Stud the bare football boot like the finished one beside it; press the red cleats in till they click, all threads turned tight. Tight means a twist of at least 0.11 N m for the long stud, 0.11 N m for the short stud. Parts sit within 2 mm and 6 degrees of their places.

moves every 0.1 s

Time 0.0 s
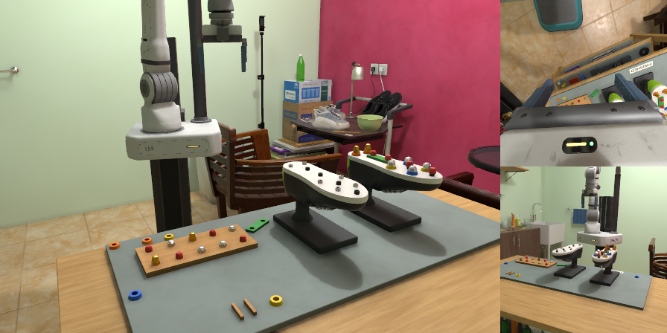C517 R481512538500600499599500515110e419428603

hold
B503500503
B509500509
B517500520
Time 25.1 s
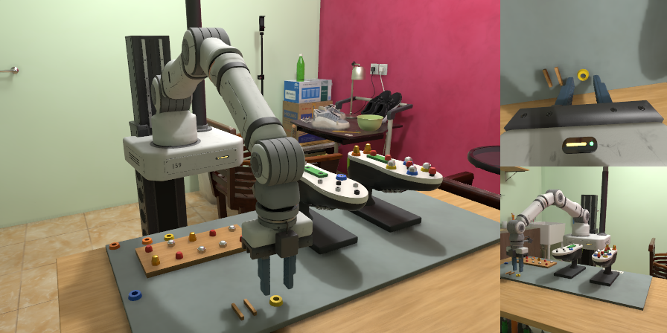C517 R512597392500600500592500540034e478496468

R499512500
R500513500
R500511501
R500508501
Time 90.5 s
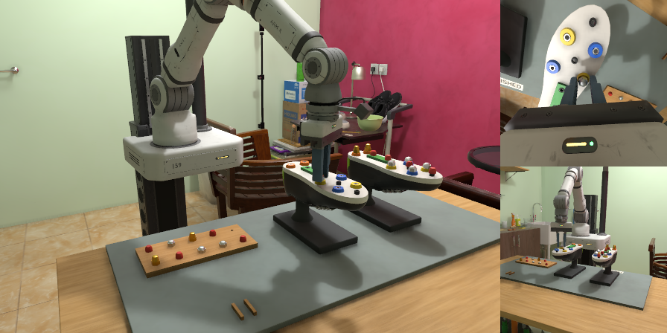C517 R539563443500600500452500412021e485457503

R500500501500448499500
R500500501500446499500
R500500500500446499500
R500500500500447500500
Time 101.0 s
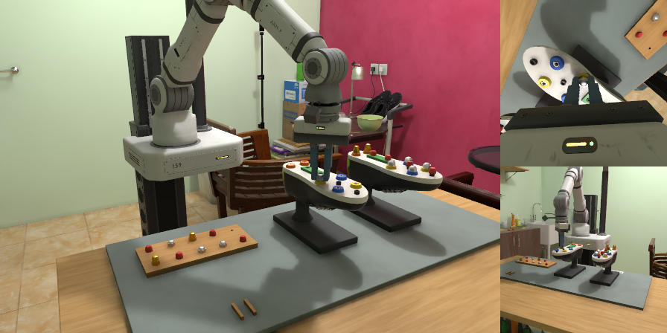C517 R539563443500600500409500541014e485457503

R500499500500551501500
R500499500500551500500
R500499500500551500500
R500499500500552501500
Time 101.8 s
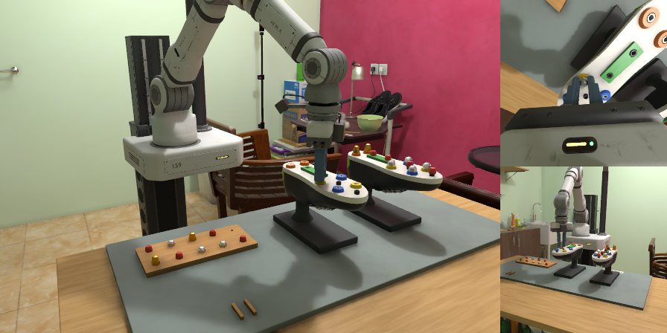C517 R539563443500600500539500592014e485457503

R500499499500552501500
R500499499500552500500
R500499499500551500500
R500499499500551501500
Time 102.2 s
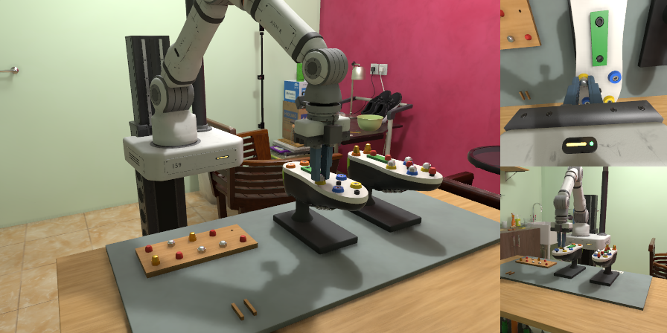C517 R539564443500600500592500539014e485457503

R500499499500552501500
R500499499499552501500
R500499499499551501500
R500499499500551501500
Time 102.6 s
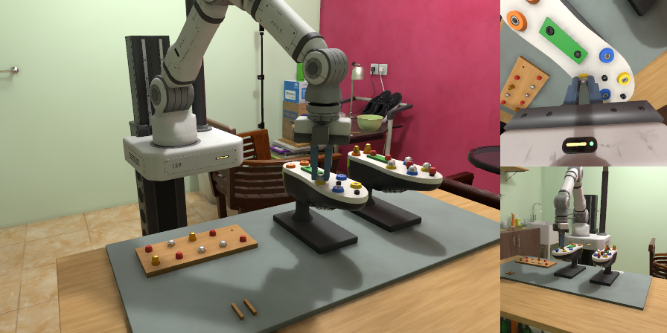C517 R539564443500600500593500463014e486457503

R500499499500550500500
R499499499500540500500
R499499499500528501500
R499499499500519501500
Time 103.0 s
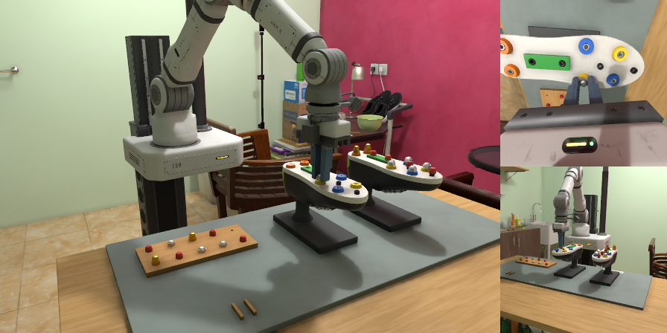C517 R539564443500600501556500417014e486457502

R499499499499512500500
R500499499499507500500
hold
hold
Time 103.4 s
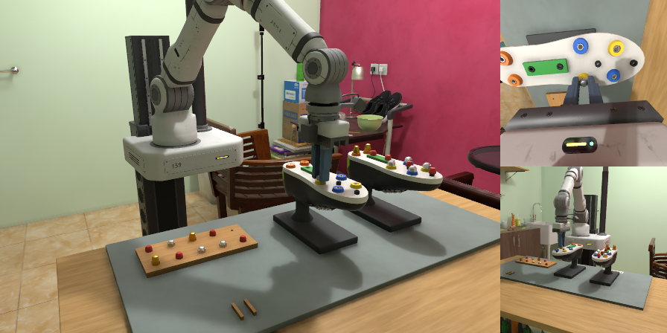C517 R539564443500600500547500412015e486457503

R500499500500501500510
R500499500500500500508
hold
hold
R499500500
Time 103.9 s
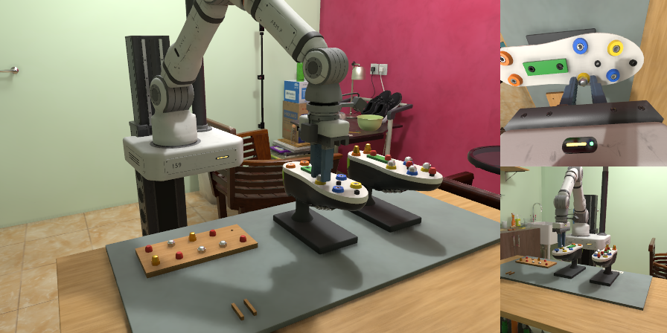C517 R539563443500600500547500412023e486457503

hold
hold
hold
R500493500
R498487500500498500500
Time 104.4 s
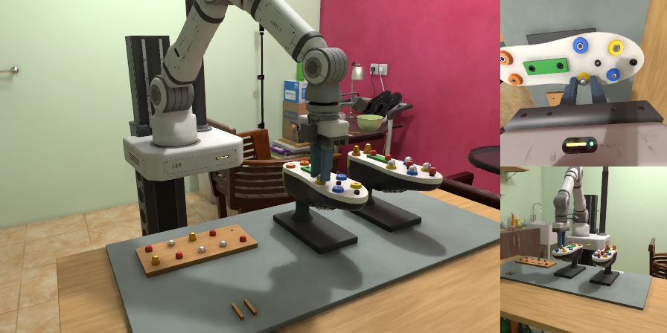C517 R539562443500600500547500412023e485456503

R488484500500489500500
R476487499500477500500
R466498497500464499500
R460511497500455499500
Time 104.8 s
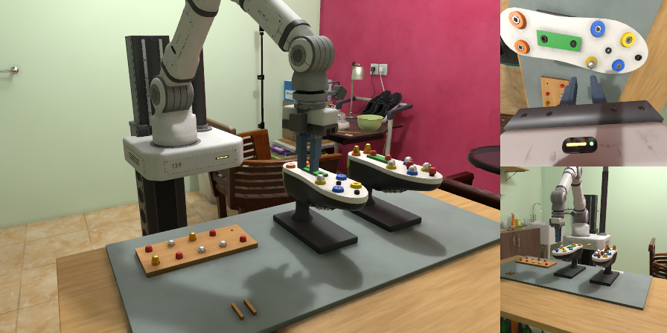C517 R530558442500600500573500432023e479452505

R458519496500451500500
R459521497500450500500
R460521497500450500500
R460521497500450500500
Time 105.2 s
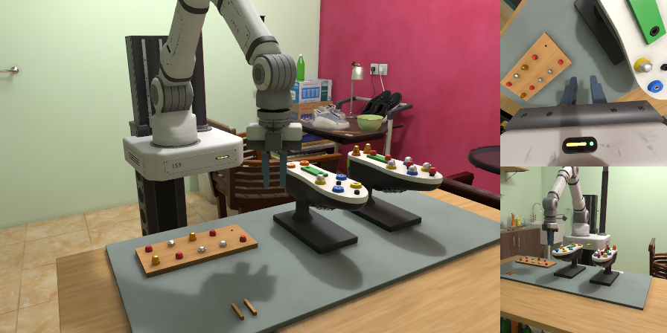C517 R512567440500600500600500499023e472450502

R460522497500450500500
R460523497500450500500
R462525497500449500500
R465528498500449500500
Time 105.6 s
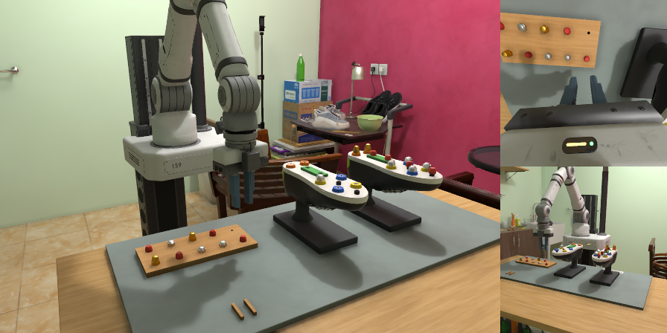C517 R495577438500600500574500568023e466451497

R472531498500450500500
R480531498499452500500
R489525499499461500500
R496517500500473500500
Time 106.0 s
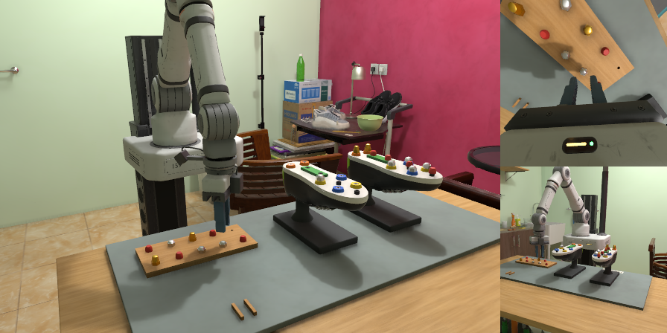C517 R485590437500600500514500599023e465457490

R499509501500486500500
R500504500
hold
hold
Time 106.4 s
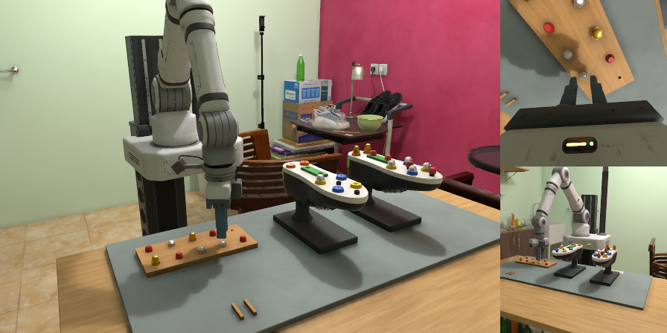C517 R485593437500600500502500600023e465458488

hold
R500507500500501500500
R499515500500502500500
R499516500
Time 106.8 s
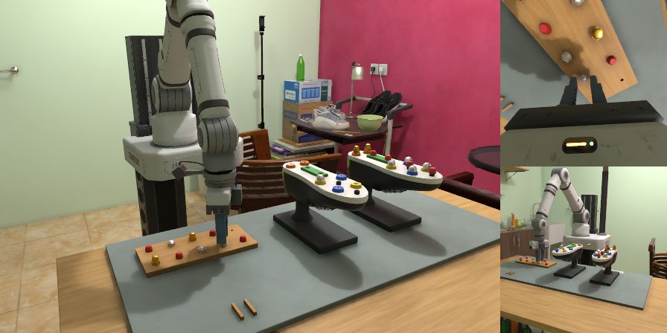C517 R485597437500600500503500600023e466460486

R500511500
R500507500
R500505500
hold
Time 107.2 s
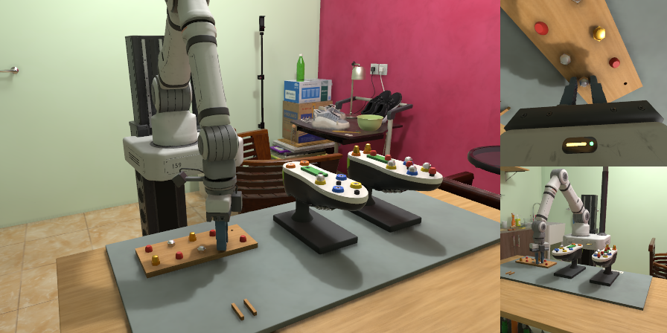C517 R485600437500600500503500600023e467463484

R500500500
R500499500500500500477
hold
R500500500
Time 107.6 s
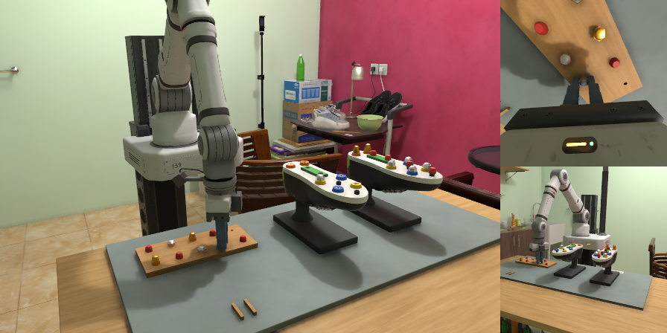C517 R485600437500600500503500600015e467463484

hold
hold
hold
R500494500
R501486500
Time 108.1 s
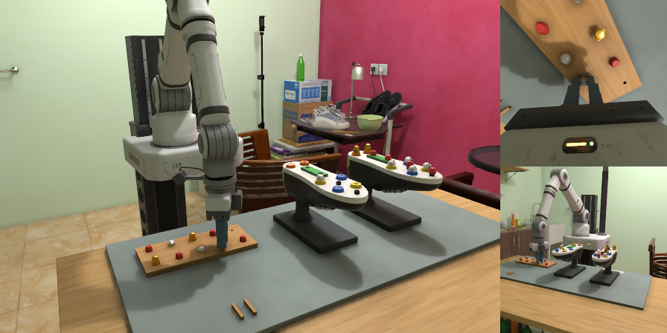C517 R485598437500600500503500600014e466462485

R505476500
R512469499500499500500
R525467497500491500500
R536468495501481500500
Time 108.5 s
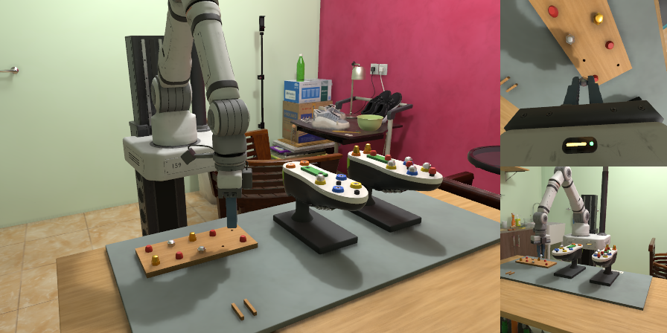C517 R493585437500600500494500600014e467456491

R542472495501471500500
R543474495500464499500
R544475494500461499500
R544475494500461499500
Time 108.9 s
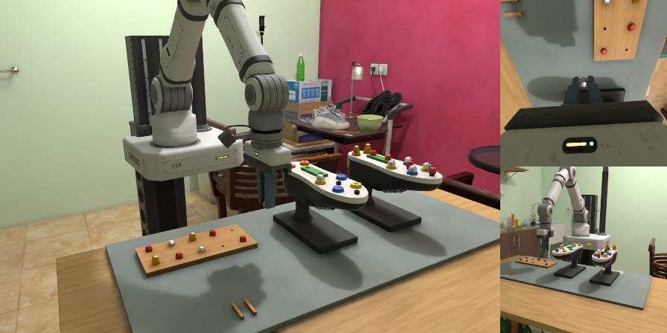C517 R512573435500600500443500582014e474455496

R544476494500461499500
R544476495500461499500
R545476495500461499500
R544477494500461499500
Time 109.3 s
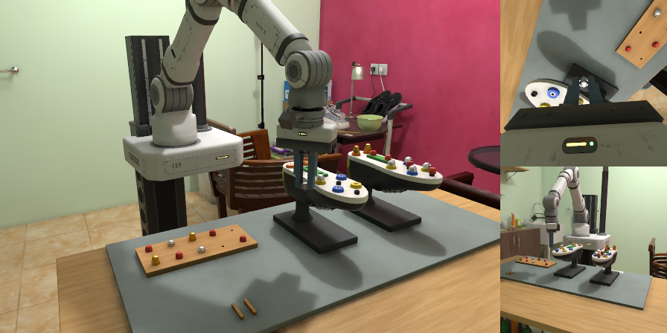C517 R532563433500600500407500537014e481458497

R541481494500461499500
R536487495500462499500
R525497497500469499500
R514504498500479500500
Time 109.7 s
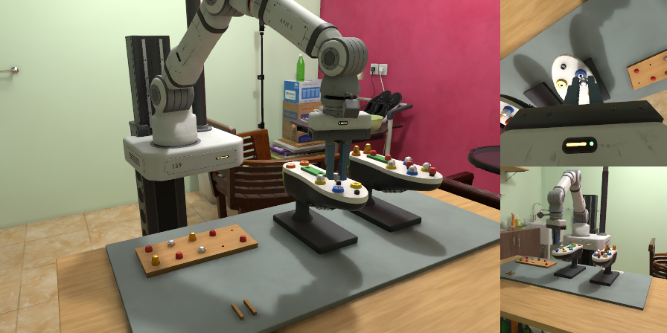C517 R545559431500600500401500487014e489464496

R505506500500489500500
R501503500
hold
hold
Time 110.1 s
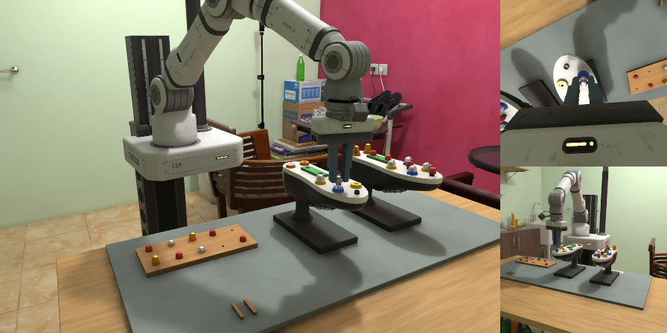C517 R546560431500600500402500481014e490465496

hold
R500503501
R500505501
R500506500
R500505500
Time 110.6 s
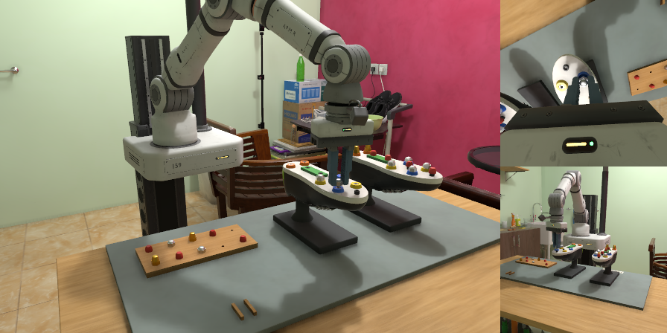C517 R546562431500600500402500481014e490466496

R500503500
R500503500500504500500
R500503500500522500500
R500503500500541500500
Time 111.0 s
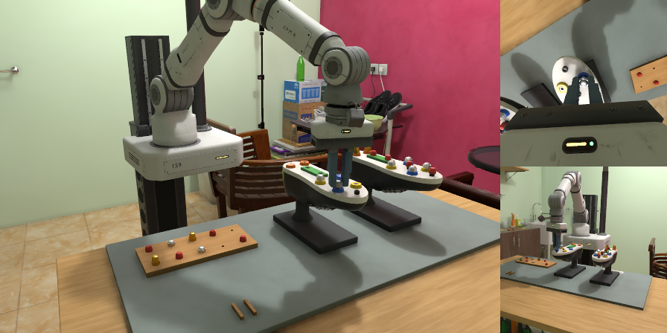C517 R546563431500600500400500495014e490466495

R500503500500550501500
R500503500500552501500
R500503500500552501500
R500503500500552501500
